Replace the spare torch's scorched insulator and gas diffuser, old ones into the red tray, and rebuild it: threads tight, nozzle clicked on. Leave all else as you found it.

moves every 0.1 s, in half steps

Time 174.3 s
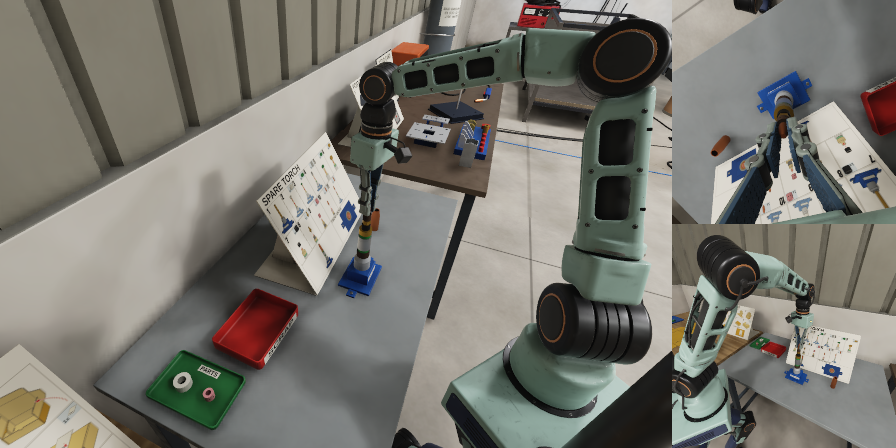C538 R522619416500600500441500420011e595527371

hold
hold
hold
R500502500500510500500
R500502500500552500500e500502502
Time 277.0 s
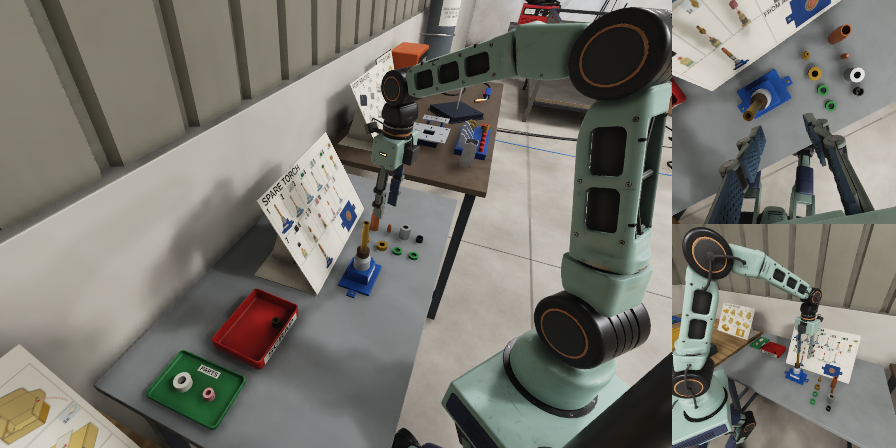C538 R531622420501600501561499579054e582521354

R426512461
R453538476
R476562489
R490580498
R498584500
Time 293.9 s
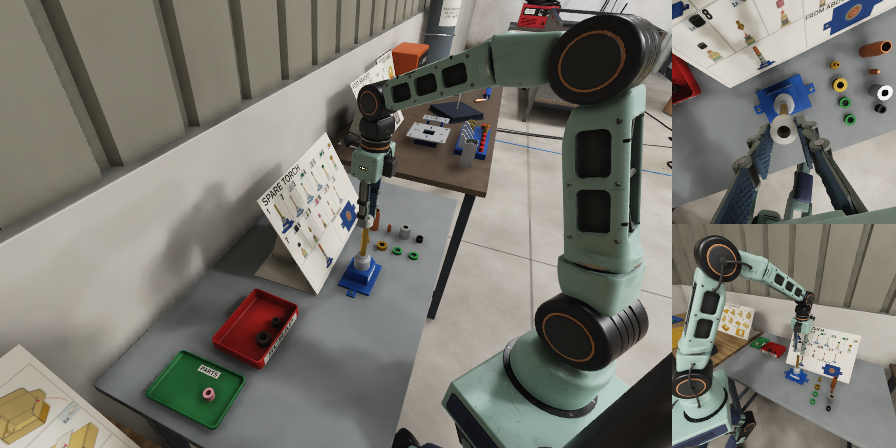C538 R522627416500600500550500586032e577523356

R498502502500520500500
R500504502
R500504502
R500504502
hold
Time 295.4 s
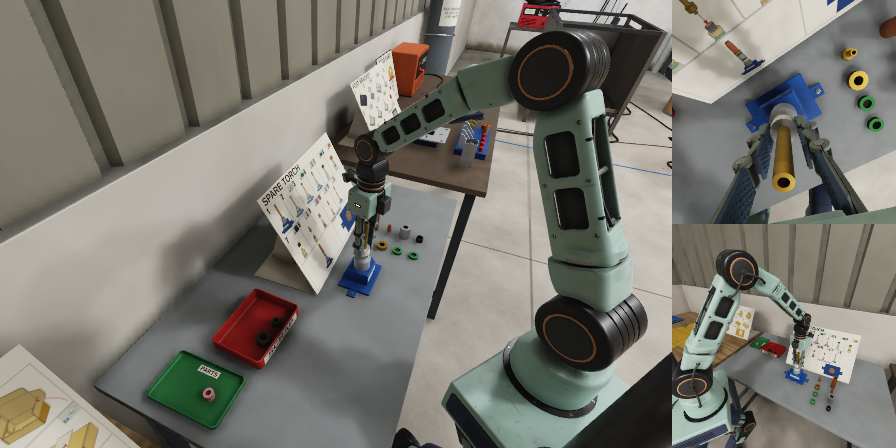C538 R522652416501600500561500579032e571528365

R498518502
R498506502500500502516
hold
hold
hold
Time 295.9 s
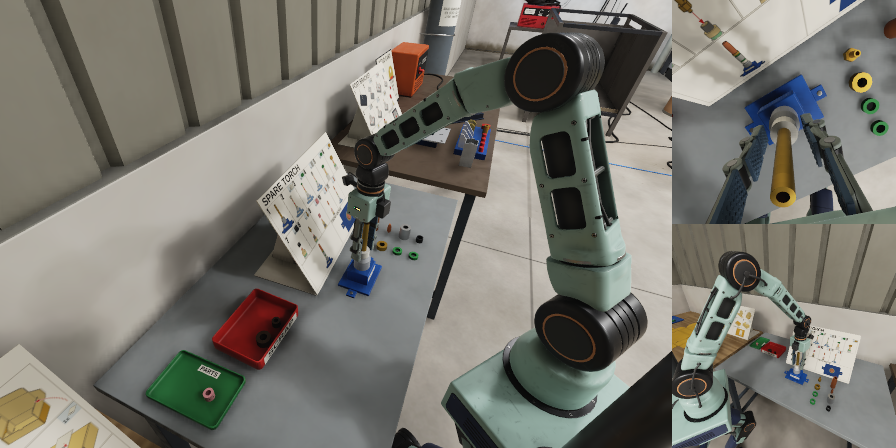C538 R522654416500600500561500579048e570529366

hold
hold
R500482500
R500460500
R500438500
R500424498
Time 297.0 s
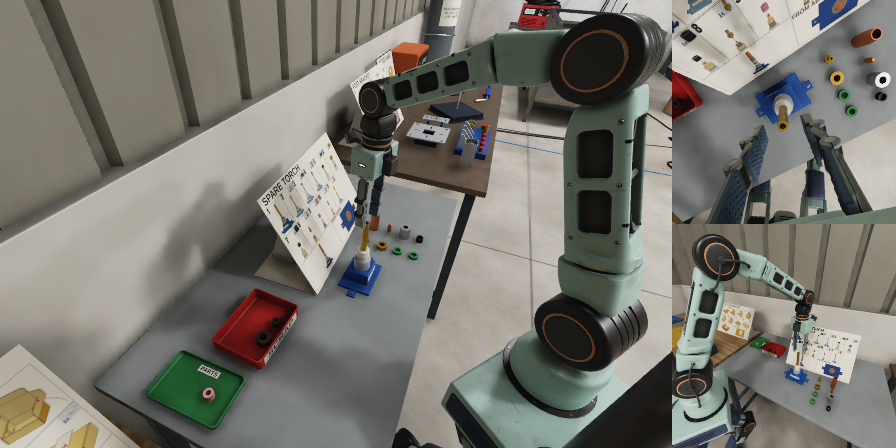C538 R523624416500600500561500579048e578522355

R549470526
R572494537
R586506544
R590520548
R586530546
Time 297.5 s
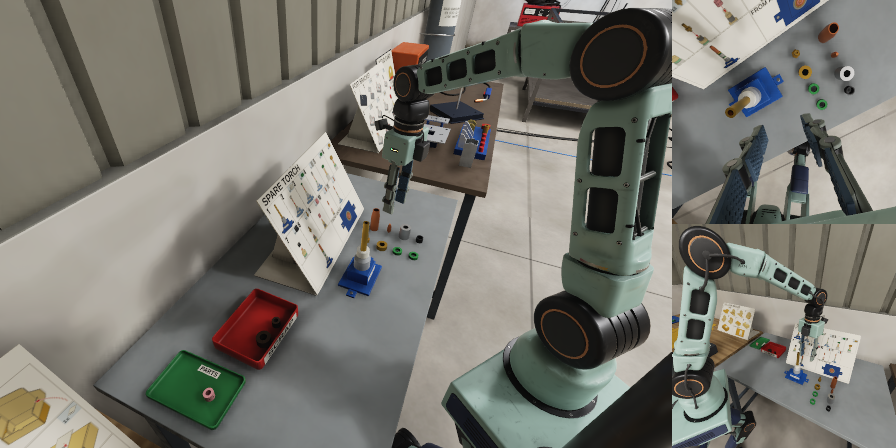C538 R542622426500600500561500579048e583521355

R580546543
R574562537
R559576532
R545586524
R533596517
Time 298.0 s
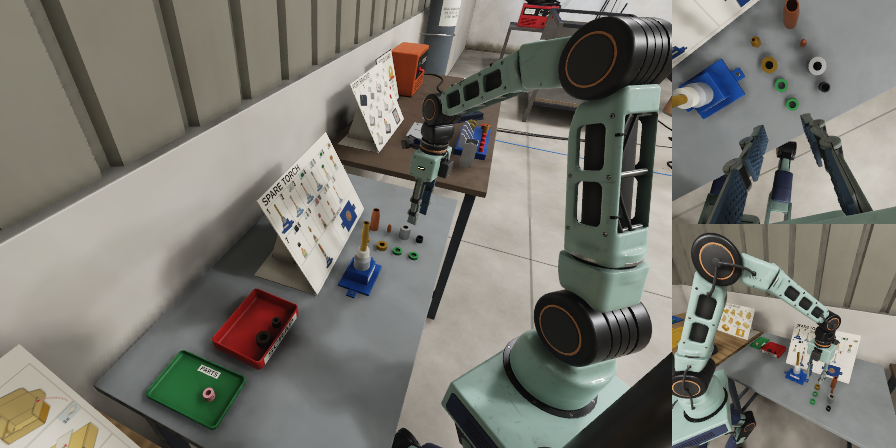C538 R560640435500600499561501579048e586524364

R520600511
R510598506
R504590502
R500572500
R500552500
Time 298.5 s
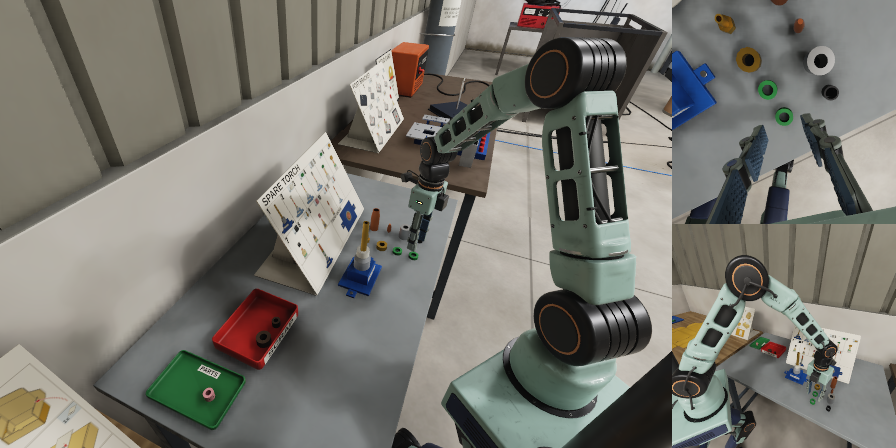C538 R563664437500600499561501579048e583532377

R500526500
hold
hold
hold
R500516500
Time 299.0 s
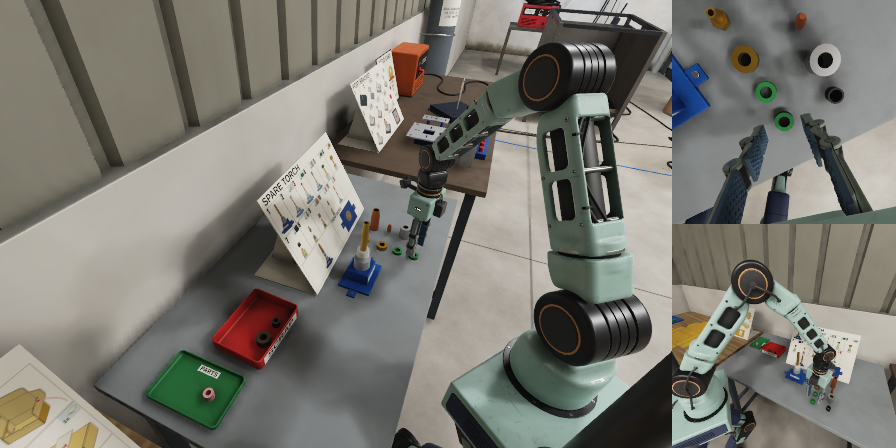C538 R563668437500600500561500579048e583534379

R500532500
R500536500
R500530500
R500516500
R500506500
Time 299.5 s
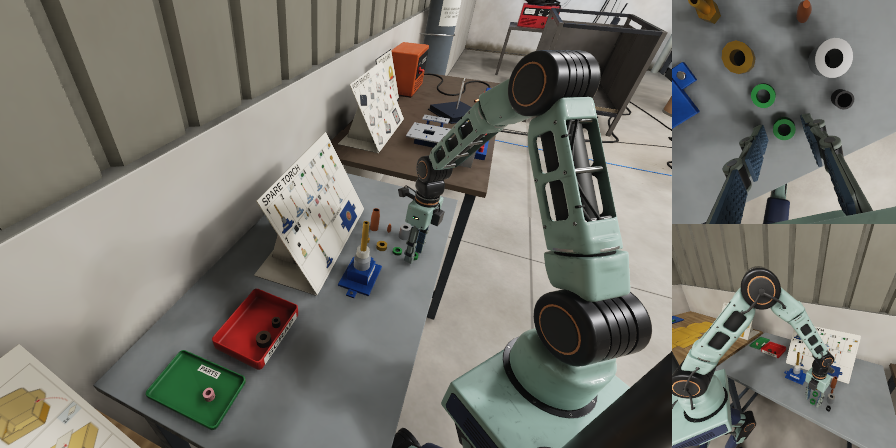C538 R563675437500600500561500579048e581537383

hold
R500500500502500500474
hold
hold
hold
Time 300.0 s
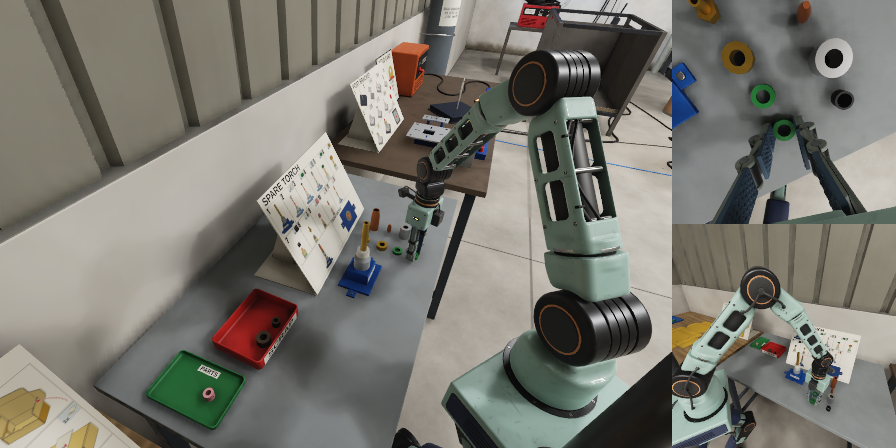C538 R563675437500600500561499579027e581537383

hold
hold
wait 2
R500480500
R500454500
R500426500
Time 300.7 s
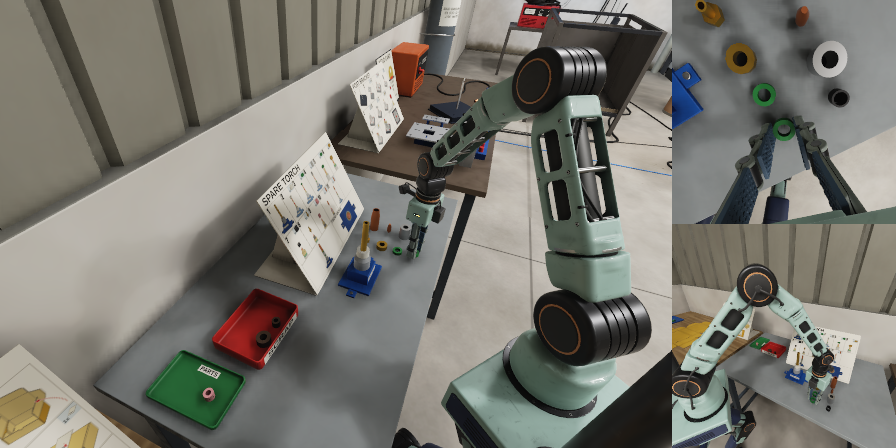C538 R563670437500600501561499579027e582535380

R500406498498502500500
R496394496
R490392494498500500500
R478396489
R465398483
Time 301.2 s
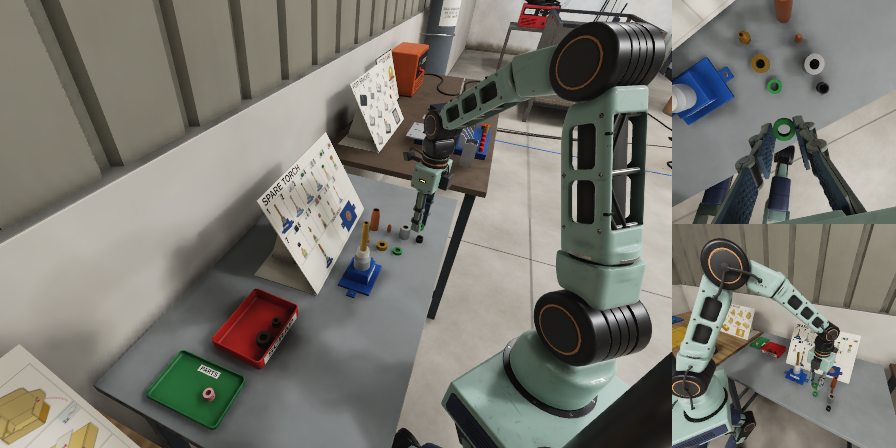C538 R561643435500600500562500579027e585525365

R449406474
R437420467
R422438459
R410452454
R404470452
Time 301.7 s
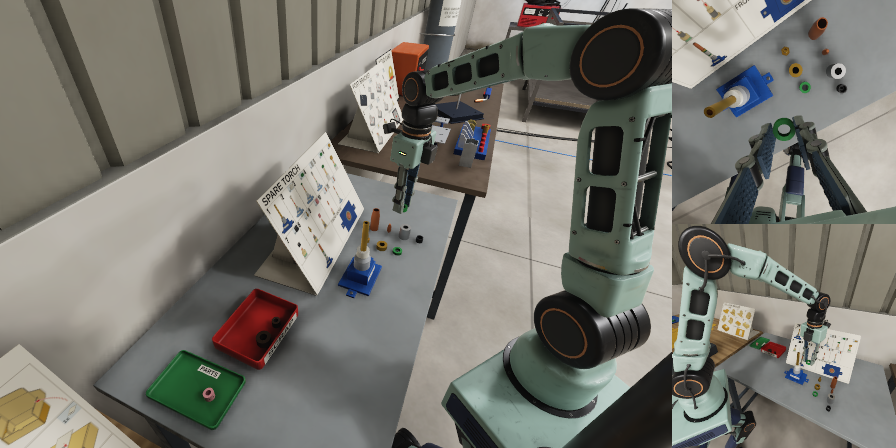C538 R543623426500600500562500579027e583521354

R406484452
R416496457
R430504465
R457518478
R482528491
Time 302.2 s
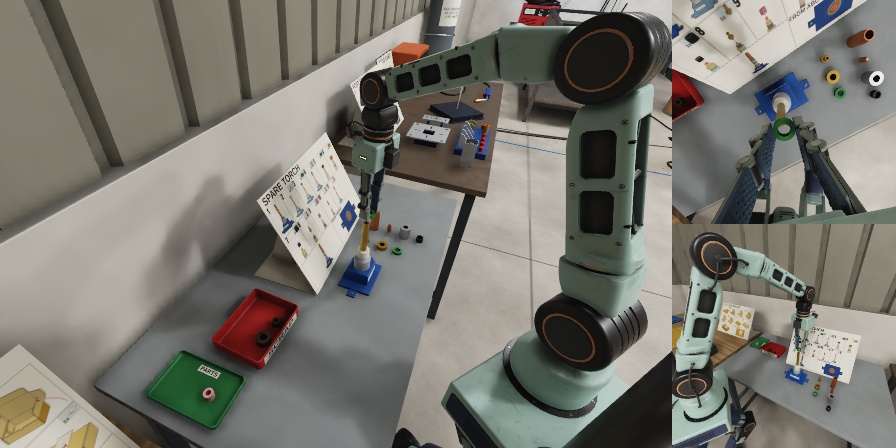C538 R523622416501600500562499579027e577522354

R496522498
hold
hold
hold
R500502500
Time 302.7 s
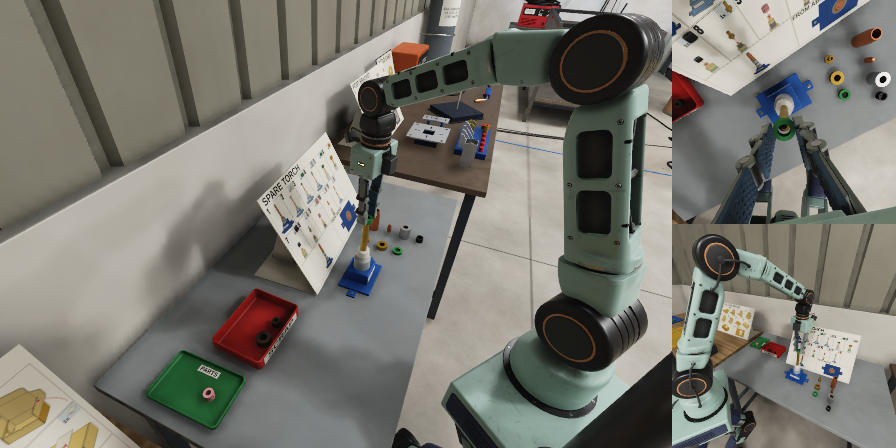C538 R522625416500600500562500579027e577522355

R500506498
R500510498
R500510500
R500510502
R500510502
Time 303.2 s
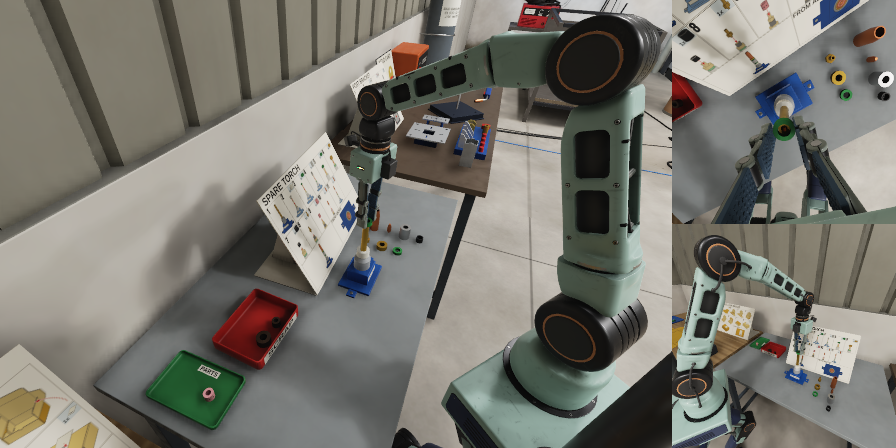C538 R522628416500600500562500579027e576523356

R500506500
hold
hold
R500516500
R500534500
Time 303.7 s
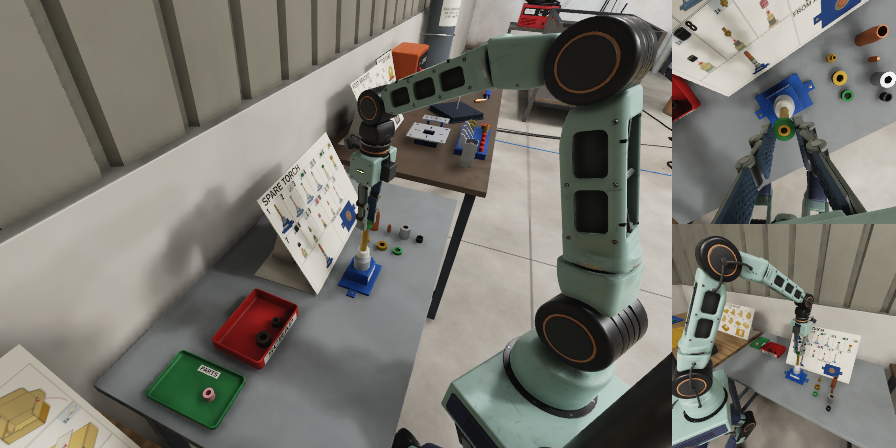C538 R522630416500600500562500579027e576523356

R500552500
R498560500
R498564500
R498560500
R500546500
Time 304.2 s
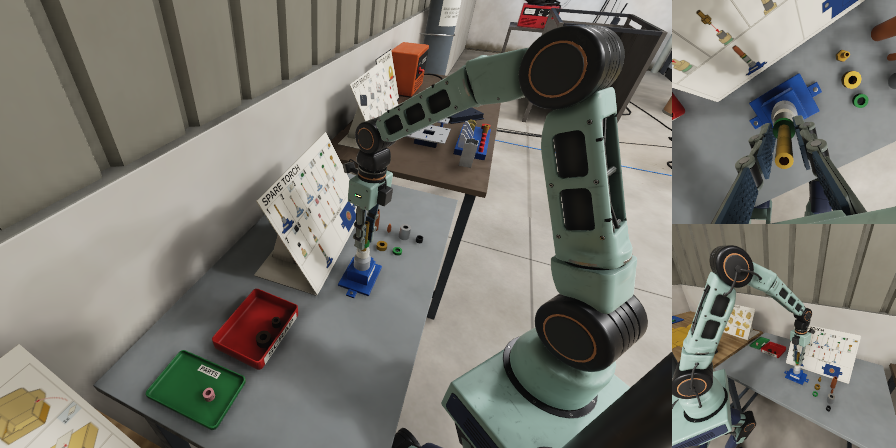C538 R522646416500600500562500579027e572526362

R500530500
R500516500500500502500
R500506502500500502516
R500500500
hold
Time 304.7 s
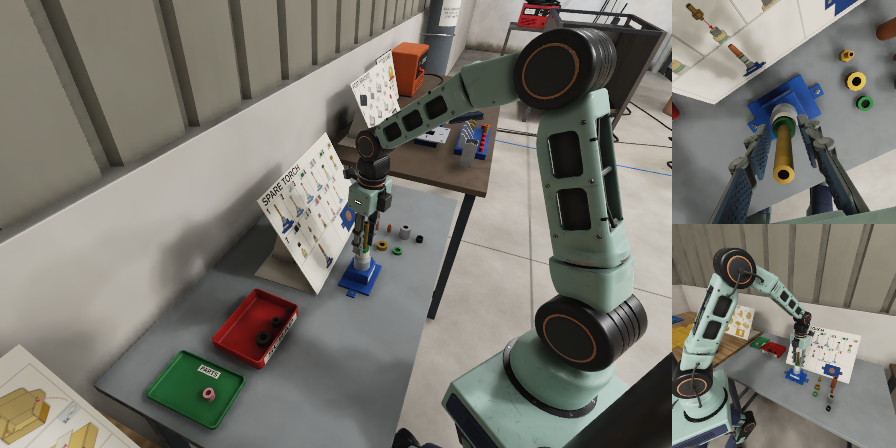C538 R522649416499600500561500579043e571527364

hold
hold
hold
R500482500
R500460500
R500436500
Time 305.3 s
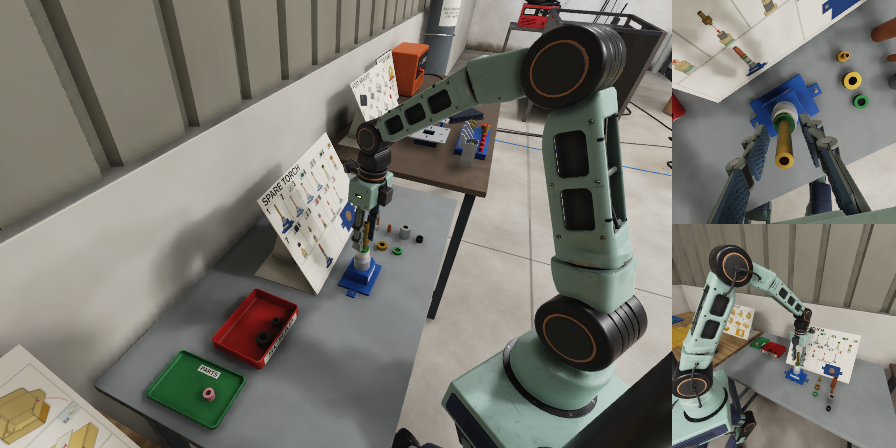C538 R522643416499600500562500579043e573526362

R500424500
R500416500
R502418500
R508428510
R519444523500500498509
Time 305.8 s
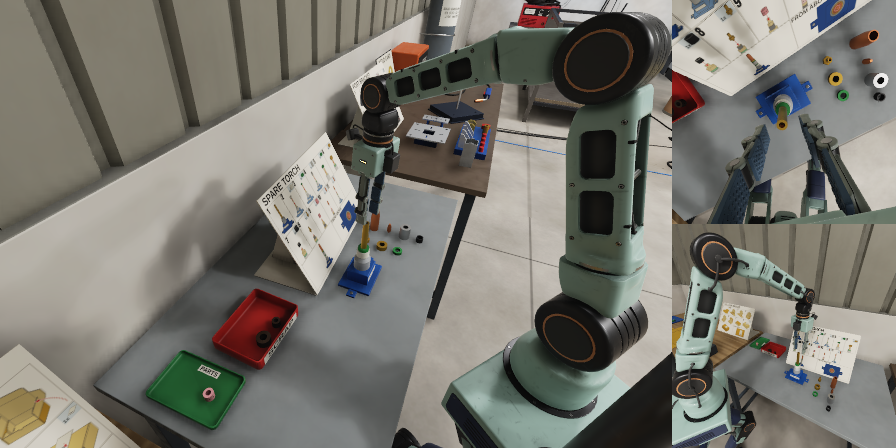C538 R523622417499600501561500579043e578522354

R538470546
R553490564
R561502576
R565504577
R567510579
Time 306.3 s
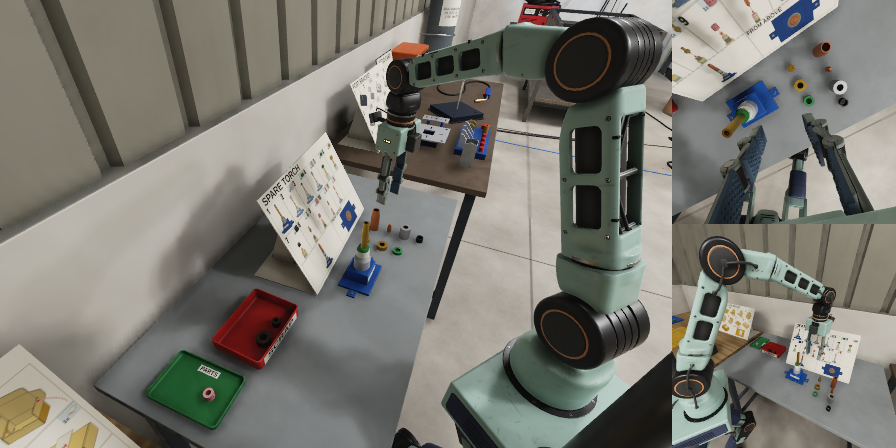C538 R539620435500600500561500579052e580524361

R565520577
R563536577
R559548574
R551562562
R542574552
